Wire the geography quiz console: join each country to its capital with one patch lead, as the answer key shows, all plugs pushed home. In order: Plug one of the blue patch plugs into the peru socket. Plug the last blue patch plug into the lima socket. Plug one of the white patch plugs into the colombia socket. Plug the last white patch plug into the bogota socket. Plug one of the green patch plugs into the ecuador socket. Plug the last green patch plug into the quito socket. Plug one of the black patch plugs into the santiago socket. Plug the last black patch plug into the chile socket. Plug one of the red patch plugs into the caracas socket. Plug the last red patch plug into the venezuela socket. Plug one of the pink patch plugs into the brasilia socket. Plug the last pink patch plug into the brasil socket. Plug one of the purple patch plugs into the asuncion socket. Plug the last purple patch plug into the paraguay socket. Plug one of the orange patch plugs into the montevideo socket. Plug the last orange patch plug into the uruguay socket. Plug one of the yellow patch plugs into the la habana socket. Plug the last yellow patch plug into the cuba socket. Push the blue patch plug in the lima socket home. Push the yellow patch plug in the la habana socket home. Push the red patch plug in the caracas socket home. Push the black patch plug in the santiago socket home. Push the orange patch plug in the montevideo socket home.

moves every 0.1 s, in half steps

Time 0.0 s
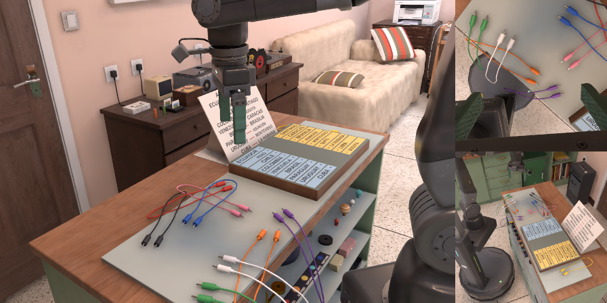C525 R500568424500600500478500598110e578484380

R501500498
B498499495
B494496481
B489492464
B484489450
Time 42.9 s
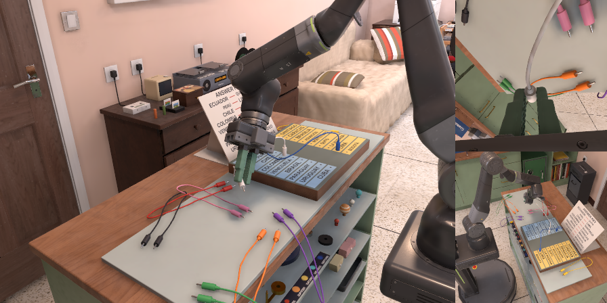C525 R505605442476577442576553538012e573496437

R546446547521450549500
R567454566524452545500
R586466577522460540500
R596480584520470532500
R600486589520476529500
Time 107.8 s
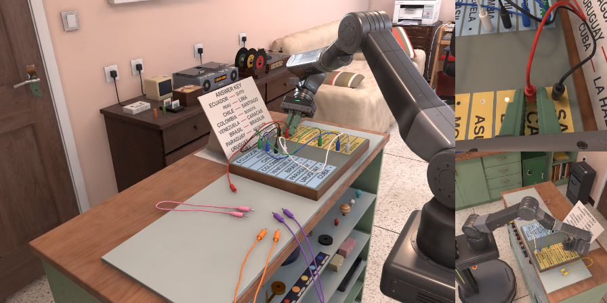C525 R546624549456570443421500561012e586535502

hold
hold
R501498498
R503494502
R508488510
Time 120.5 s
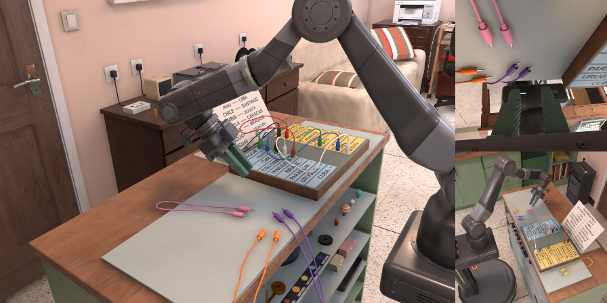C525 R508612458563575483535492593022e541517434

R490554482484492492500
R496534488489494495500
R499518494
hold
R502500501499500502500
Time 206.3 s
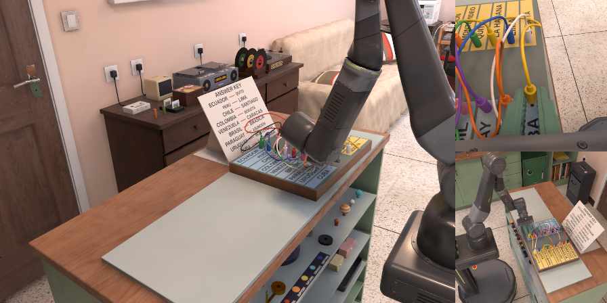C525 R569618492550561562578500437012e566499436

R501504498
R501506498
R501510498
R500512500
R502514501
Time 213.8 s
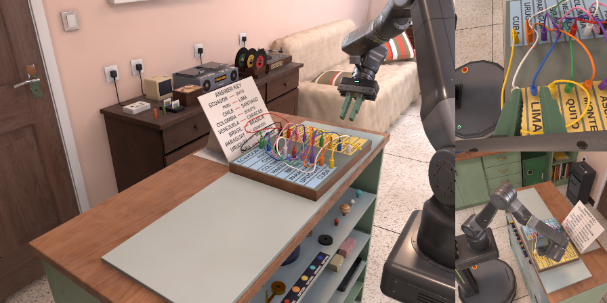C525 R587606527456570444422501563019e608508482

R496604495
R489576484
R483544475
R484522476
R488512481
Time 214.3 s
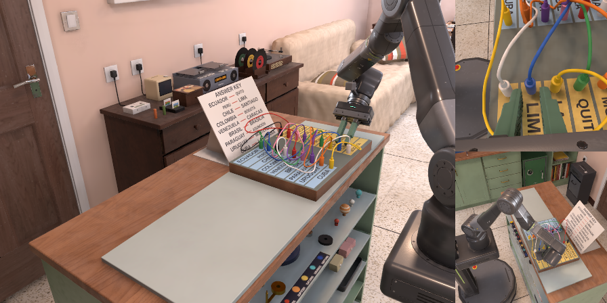C525 R584622523455570445422500563019e606514489

R492506486
R494504491
hold
hold
R502498497
hold
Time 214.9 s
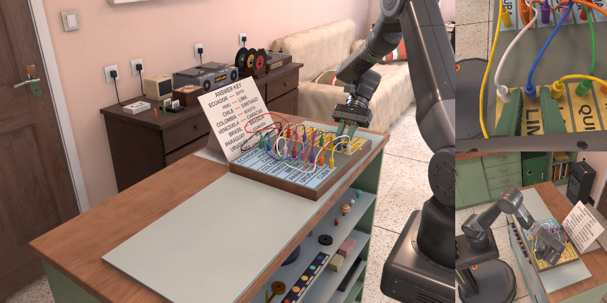C525 R583623521455570445422500563019e605514489

hold
hold
R499498497
R499496494
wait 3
R499500497500500500481
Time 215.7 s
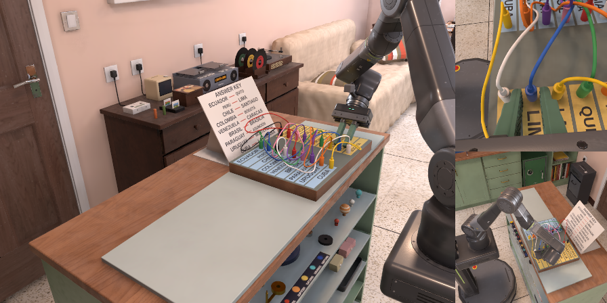C525 R583623521455570445422500563019e605513489

hold
hold
hold
hold
hold
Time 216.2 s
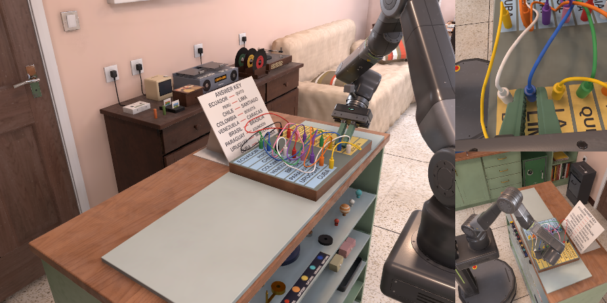C525 R582623521456570445422500563011e605514489

hold
R499502497
R499506497
R500508496
R499508494
hold
R500506496
R499502497
R499500497
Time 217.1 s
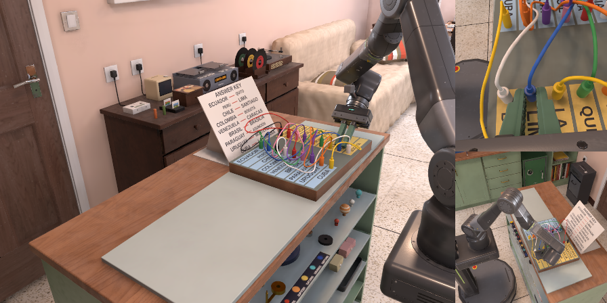C525 R582623521455570444422500563011e605514489

hold
hold
R499500497503500499510
R499500497503500499508
hold
R501500498500500500500
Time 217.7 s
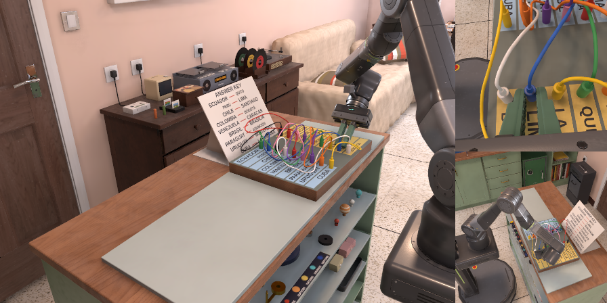C525 R582623521456571445422500563017e605514489

hold
hold
R501496498
R505492503
R511488509
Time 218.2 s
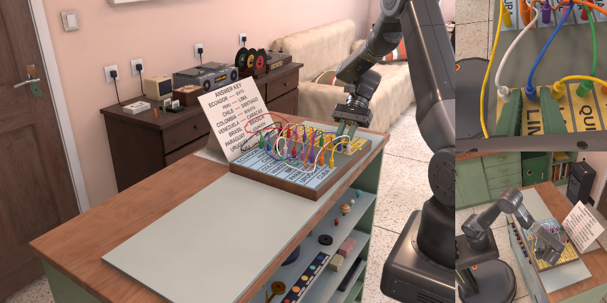C525 R583623521456571445422500563019e605514489

R517482518
R510482530
R487486536
R469494528
R467506500
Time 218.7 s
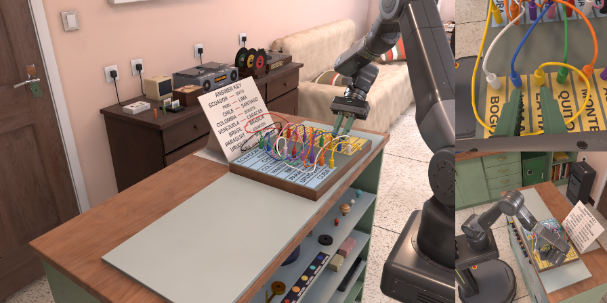C525 R582619529456571445422500563019e605516491

R475514484
R482512479
R487508483
R493504489
R497502493
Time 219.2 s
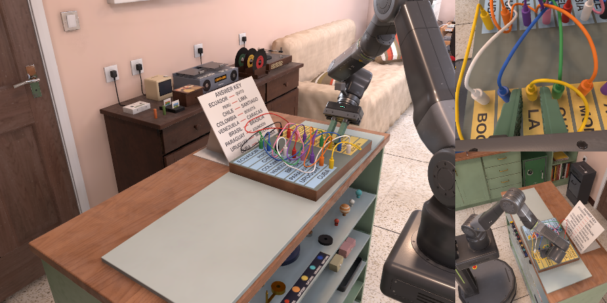C525 R577623526456571445422500563019e602516490

hold
hold
R499498497500500500481
hold
hold
hold
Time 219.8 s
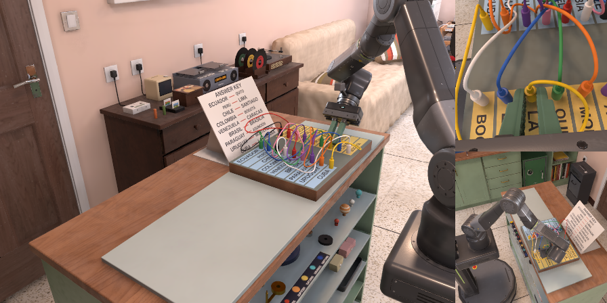C525 R577623526456571445422500563012e602516490

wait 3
R499502497
R499506497
R499508497
R499510494
hold
hold
R500506496
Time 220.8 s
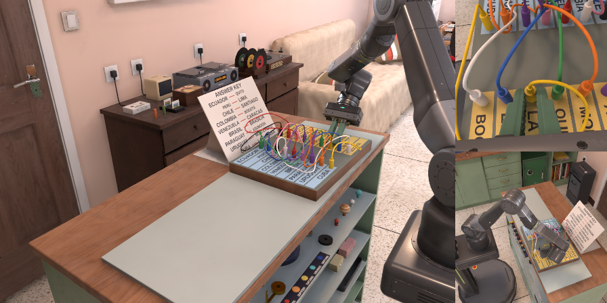C525 R577623526455570445422500563011e602516491

R499504497
R499502497
hold
hold
R499498497500500500500
hold
hold
hold
R499498497500500500510
R499498497500500500508
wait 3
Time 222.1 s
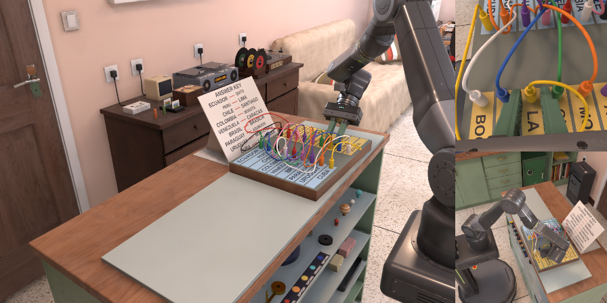C525 R576623526456570444422501563019e602516491

hold
R503498499
R506498501
R508496505503500499500
R515488514
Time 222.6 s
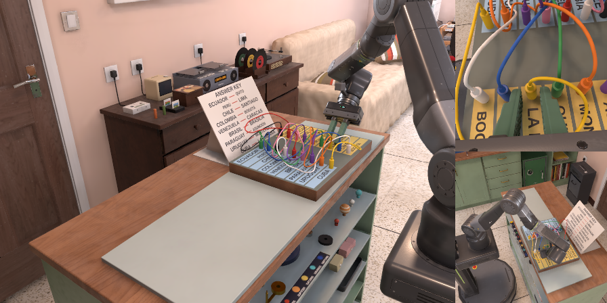C525 R577623527456571445422500563019e602516491

R518472521
R516444519
R503424521
R468428536498500499500
R432446556
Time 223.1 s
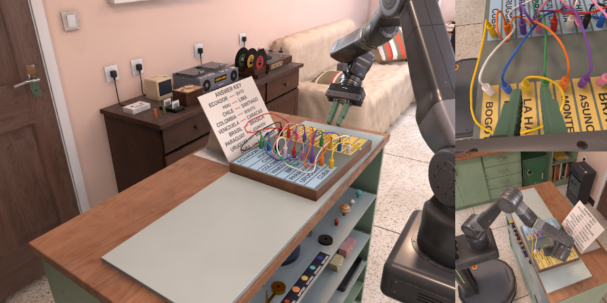C525 R578608534456571445422501563019e603514489

R413472568
R407496569
R408520568
R421542555501500503500
R451568526
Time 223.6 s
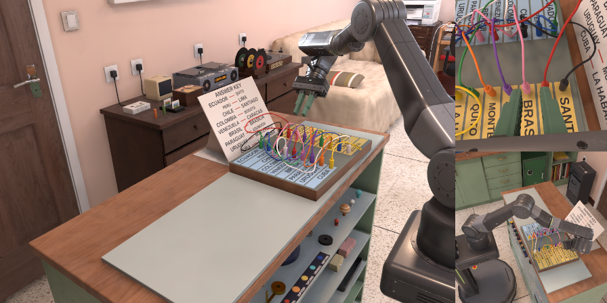C525 R554609553457571444422501562019e591530500

R475578499
R483556482
R484530476
R488514478
R489508484
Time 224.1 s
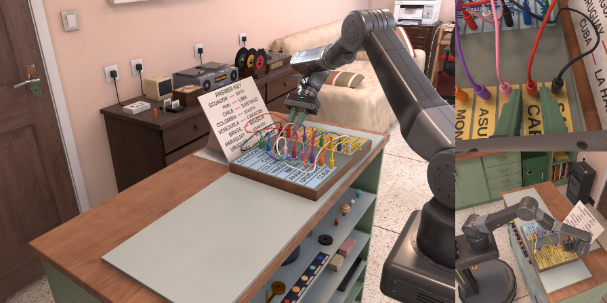C525 R549622550456570444422500563019e588534502

R493504489
R495504492
hold
hold
hold
R501498498500500500481
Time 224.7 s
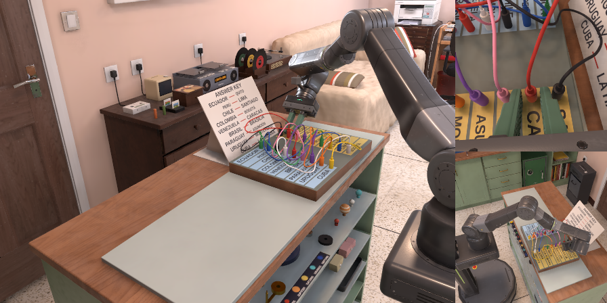C525 R547623549456570444422500563019e587534501

hold
hold
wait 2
R500502496
R500504496
R499508494
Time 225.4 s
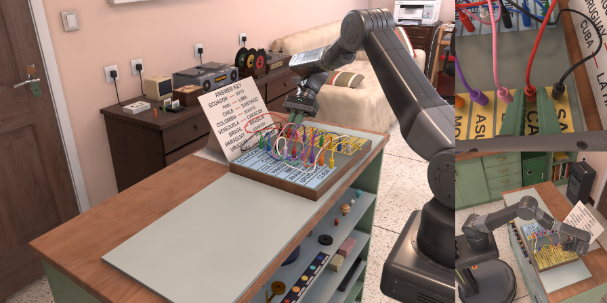C525 R547623549455570445422500563012e587534502

R499510494501500498500
hold
hold
R500502496
R500500496
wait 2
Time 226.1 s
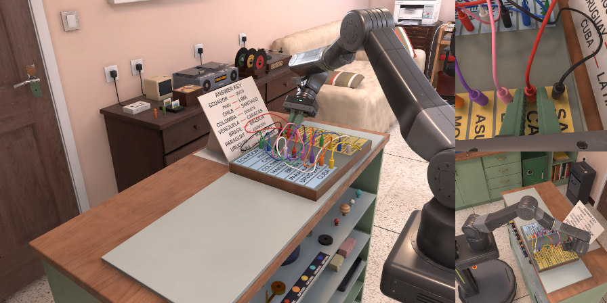C525 R547623549456571445422500563012e587534501

R500500496500500500510
R500500496500500500507
hold
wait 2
R501498498
R503496499
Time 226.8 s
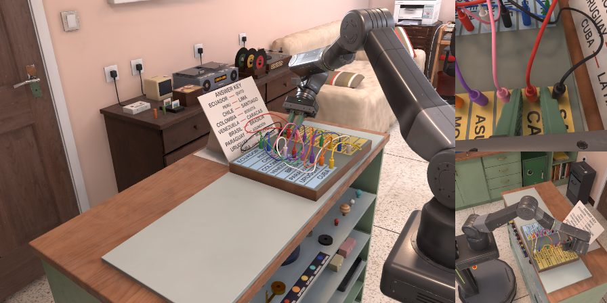C525 R547624549456571445422500563019e587534501

R505494503
R509490508
R515484517
R512480526
R492482535
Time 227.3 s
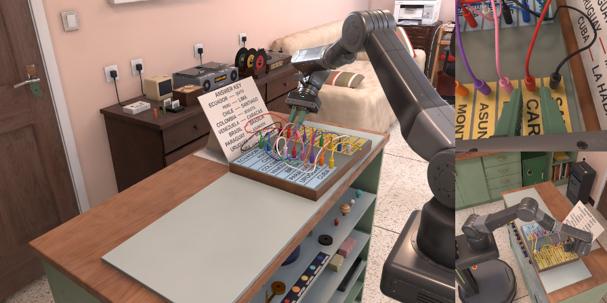C525 R550621553456571445422500563019e588535503

R472490530
R467504508
R472512488
R480514478
R487510480
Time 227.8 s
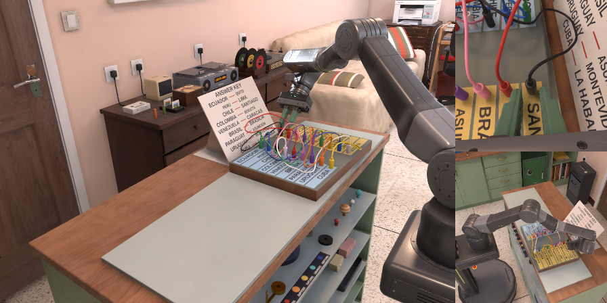C525 R543622555456571445422500563019e585539504

R491504487
R495502492
hold
hold
R501498498500500500481
hold
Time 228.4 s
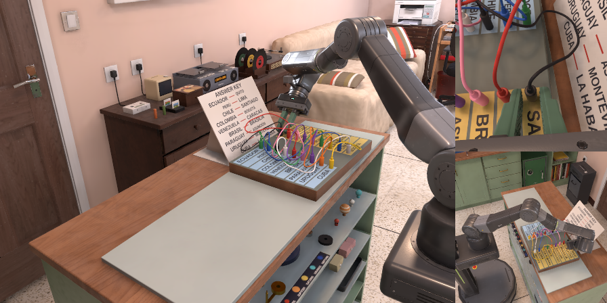C525 R542623554456571445422500563019e584539504

hold
hold
hold
R500500496
R500504496
R499506494
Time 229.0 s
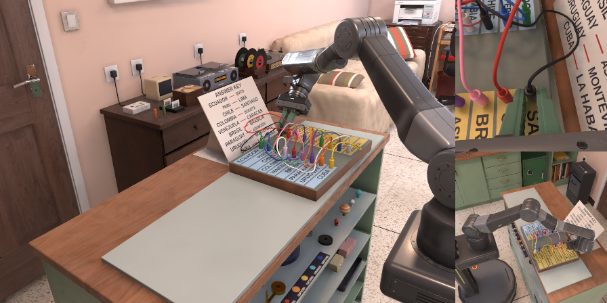C525 R542623554456571445422500563012e584539504

R499508494
R499510494
hold
R500504496
R500500496
R500498496
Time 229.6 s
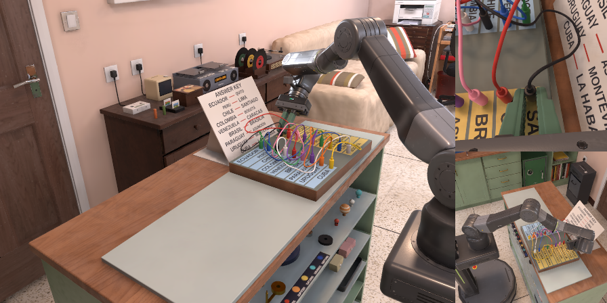C525 R542623554456570445422500563012e584539504

hold
hold
R500498496500500500510
R500498496500500500507
hold
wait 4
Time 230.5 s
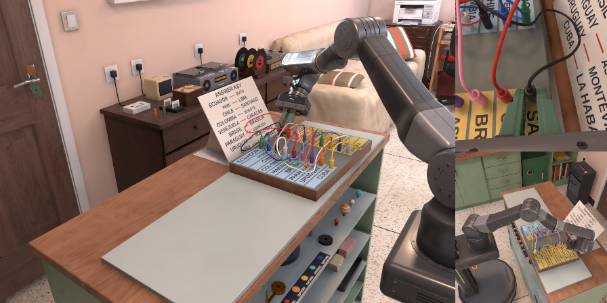C525 R542623554456571445422500563015e584539504

hold
hold
hold
R503498499
R505494503
R509490508
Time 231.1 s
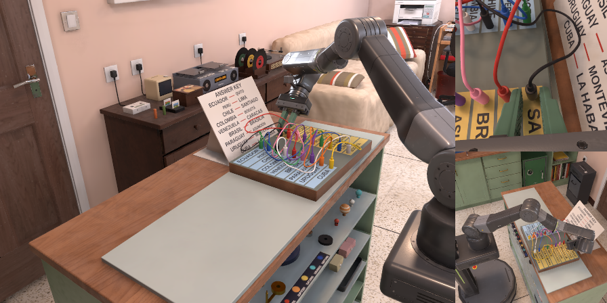C525 R542623554456571445422500563019e584539504

R517484518
R527480517
R539484498
R548488476
R554492463
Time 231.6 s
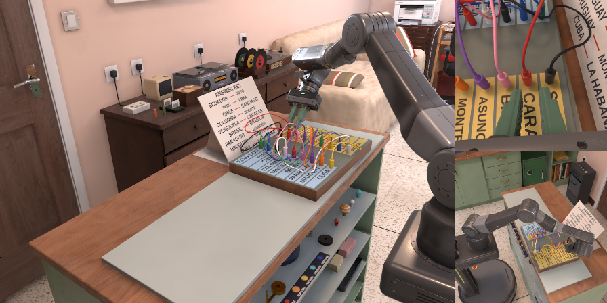C525 R552619554456571445422500563019e589536504

R554496458498500499500
R551498456
R551498456
R551498456502498501500
R544500457
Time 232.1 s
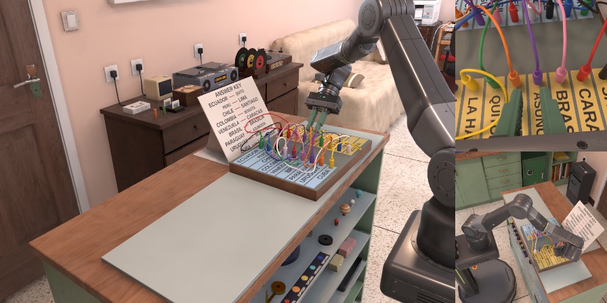C525 R566619543455570445422500563019e596525498

R520508461
R495514466
R486514473
R488510481
R493504489
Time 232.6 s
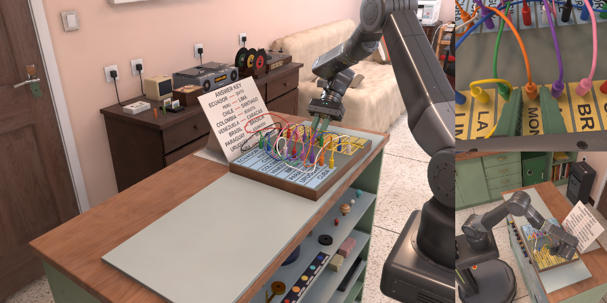C525 R565623536456570444422500562019e596522495

R495502492
hold
R500500496
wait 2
R499498497503500499481
hold
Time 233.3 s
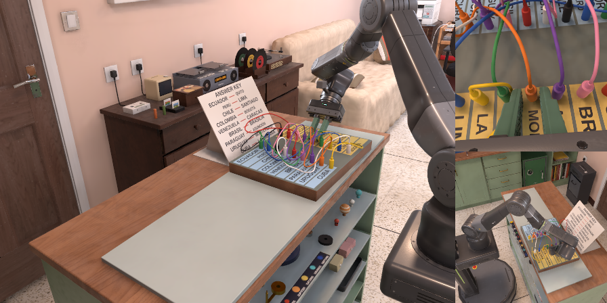C525 R565623535456571445422500563019e596522495

R499498497500500500500
R501498498
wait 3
R499502497
R500504496
R500506496
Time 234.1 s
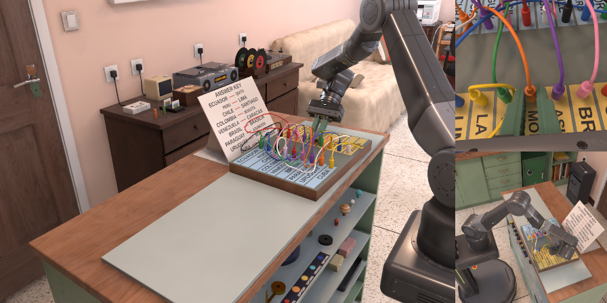C525 R565623535456571445422500563012e596522495

R500508496
R500508496
hold
R500504496
R500500496
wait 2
R502500497500500500510
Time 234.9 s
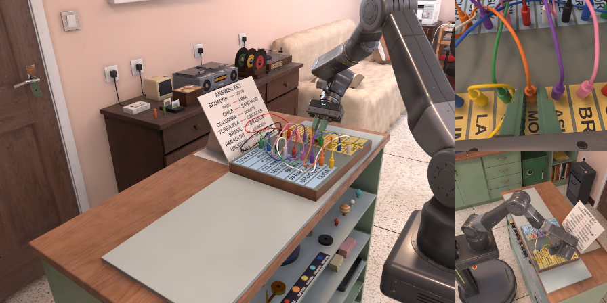C525 R565623535456571445422500563012e596522495

R502500497500500500507
hold
hold
R503496499
R507488507
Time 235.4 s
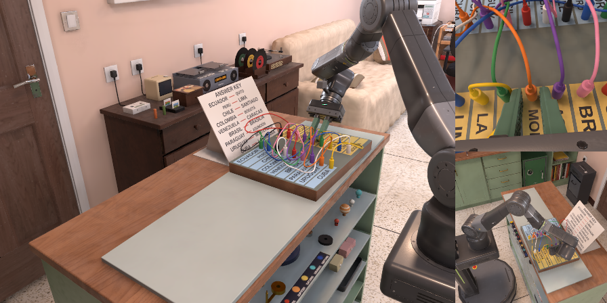C525 R565623535456571445422500563019e596522495

R515474514
R522450518502500497500
R524422518506498494505
R520394506510498492500
R517376496513498487508
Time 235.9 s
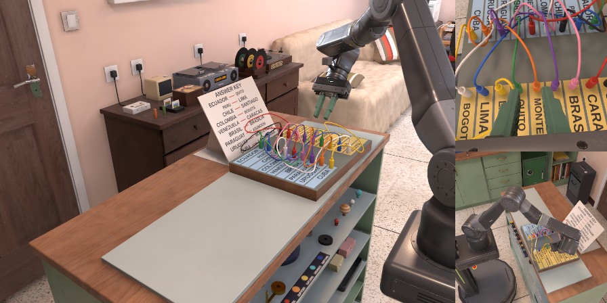C525 R571603539460576449422501562027e599515489

R515370491516498486500
R514376490516500489500
R514392490515502491500
R511414493513502491503
R506442494508500495500
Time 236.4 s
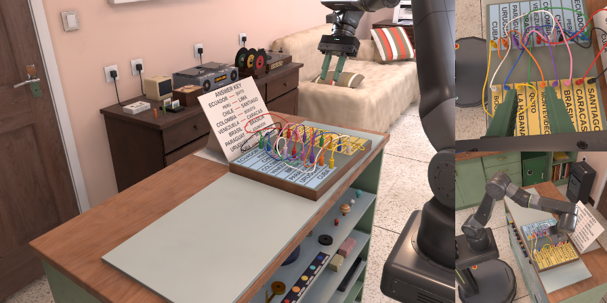C525 R574575538468586460422500563030e602501471

R503466495504500498500
hold
R499496497
R499498497
hold
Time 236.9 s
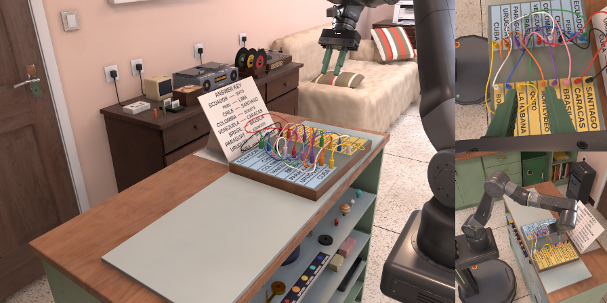C525 R575571538469586461422500563030e602500469

hold
hold
hold
hold
hold
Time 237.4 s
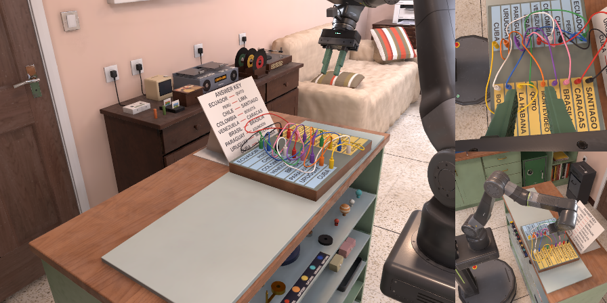C525 R575571538468586461422500563030e602500469

hold
hold
hold
hold
hold
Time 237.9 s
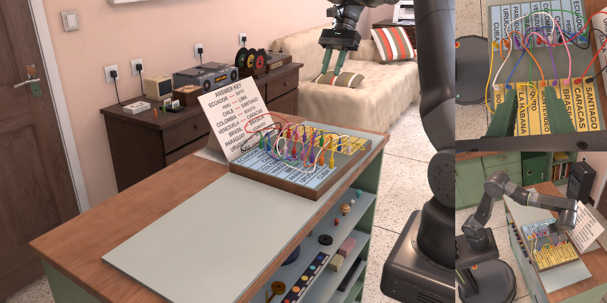C525 R575571538468586461422500563030e602500469

done
